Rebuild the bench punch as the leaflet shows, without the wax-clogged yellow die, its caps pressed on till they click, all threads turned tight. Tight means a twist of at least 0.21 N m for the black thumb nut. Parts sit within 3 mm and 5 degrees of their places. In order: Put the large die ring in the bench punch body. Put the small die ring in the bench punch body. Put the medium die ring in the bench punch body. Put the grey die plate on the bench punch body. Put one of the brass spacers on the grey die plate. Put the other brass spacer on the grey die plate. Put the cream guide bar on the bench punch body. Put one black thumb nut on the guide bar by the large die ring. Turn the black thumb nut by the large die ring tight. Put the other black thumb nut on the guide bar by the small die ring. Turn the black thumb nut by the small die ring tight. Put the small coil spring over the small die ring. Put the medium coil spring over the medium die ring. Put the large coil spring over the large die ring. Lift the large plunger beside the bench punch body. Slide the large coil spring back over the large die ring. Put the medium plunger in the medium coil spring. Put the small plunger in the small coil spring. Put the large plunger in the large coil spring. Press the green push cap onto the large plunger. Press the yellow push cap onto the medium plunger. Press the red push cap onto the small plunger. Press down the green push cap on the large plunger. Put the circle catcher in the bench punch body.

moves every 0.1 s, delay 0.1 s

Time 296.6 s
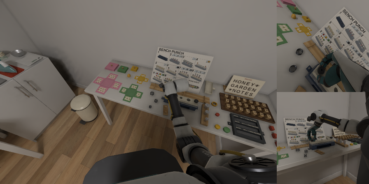C550 R554658382501600499494501600033t514523624i524571625m506570626r490541566l478539559e554625280

R500498499500441501500
R499497499500442502500
R499498499499444502500
R499497500499447501500t501505500i500495500m500494500
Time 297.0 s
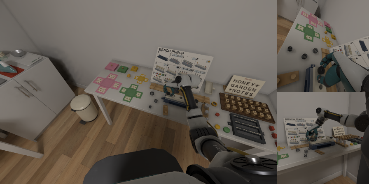C550 R554658382502600500427501569033t514523624i524571625m506570626r490540566l478539559e566618288

R499497499499458501500
R498496499500471501500t500505500i500495500m500494500
R499497498500485501500t500504500i500495500m500494500
R499497498500496500500t500499500i500495500m500499500
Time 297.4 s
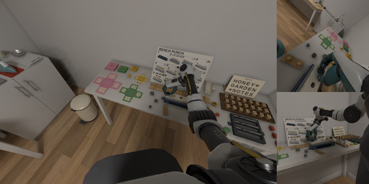C550 R554658382500600500402500519024t515527624i524566625m506565626r490540566l478539559e564607302

R499498498500505500500i500497500m500500499
R500498498500516500500t500511497i499496498m500494497r500500499
R500498498500532500500t502524493i499492497m499488495r500500497l501500498
R500498498500545500500t503524493i498491497
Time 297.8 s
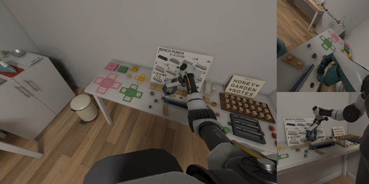C550 R554658382500600500402500522022t515526624i524563625m506564625r490540566l478539559e564607301

R499498499500553500500t503523493i498490497m499487495r500500497l501501497
R499498499500556500500t504525491i498488496m500485494r500500497
R498498499500558500500t504527489i498486495m500484493r500500497l500500498
R499498499501559500500t504529489i498485495m499483493r500500497l500500498
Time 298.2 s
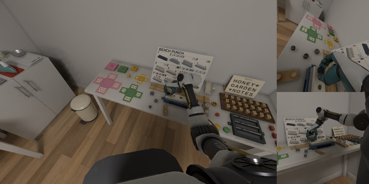C550 R554658382500600499434501575019t515529624i524564625m506563626r490540562l479540556e566618287

R498498499500561500500r500500497l500500498
R499498499500561499500l500501498
R499498499500562499500t504529488r500501498l500501498
R499498499500560498500
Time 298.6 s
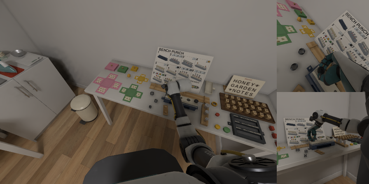C550 R554658382499600500505501600018t515529624i524563625m505562626r491540559l479540554e553626280

R499498499499561499500
R499498499499561499500m501485493r499501499l500501498
R499498500499562499500
R499498500499561499500
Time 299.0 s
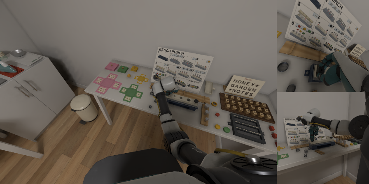C550 R554658382499600500574501568018t516529624i524563625m505562626r490541557l478541552e537623285

R498498500499561499500t502530488r500501499
R498497499499556499500
R499497499499547499500
R499497499499534500500
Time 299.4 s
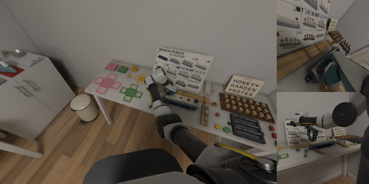C550 R554658382500600501600500496019t514529624i524563625m507563626r490542556l478542551e530611302

R499497499499519500500
Rt506529488r500501500
hold
Rt506524492i498489496m499486494r500501499
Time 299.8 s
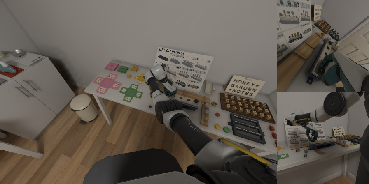C550 R554658382500600500594500466018t513529624i524562625m507563626r490542556l478542551e529601310

Rt504518495i498492498m499490496
Rt501508498i499497499m500496498r499500500
R499498499500499500500t499500500i500501500m500501500r500500501
R499498499500495500500t499498500i500502500m501503500
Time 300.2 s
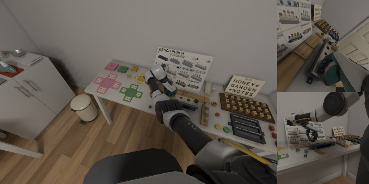C550 R554658382500600500594500466020t515528624i524563625m506563626r490543556l478542550e529601310

R499498498501488500500t500496500i500504500m500504500
R499498498501474500500t500494500i500507500m500507500r500498503l500498503
R499499498500460500500t501496500i500505500m500506499r500499504l500499503
R500499498500448500500m500503499r500500504l501498506
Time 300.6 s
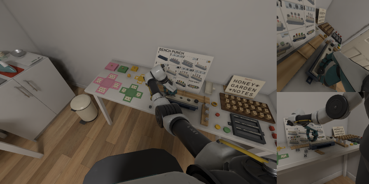C550 R554658382500600500598500481029t514524624i524568625m506568626r490542557l478541551e530606305

R500498498500442500500t501500500r500499503l501499503
R500498498500439500500m500499500r500500502l500500502
R500498499501439499500r500500502l500500502
R499499499501439500500r500500502
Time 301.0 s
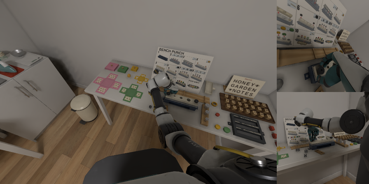C550 R554658382499600499587501549034t515522624i524571625m506571625r490541562l479540556e534621290

R499499499501439500500
R499498500500438500500r500500502l500500502
R499498500500438500500r500500502
R499498500500438501500
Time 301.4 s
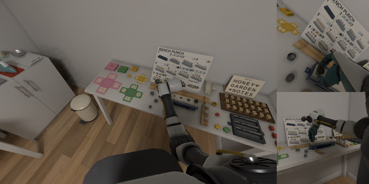C550 R554658382501600499527500596033t515522624i524571625m506571625r490541564l478540558e547626280

R499499499500439501500r500499501
R499498499500441501500
R499498499500442501500
R500497499499443502500
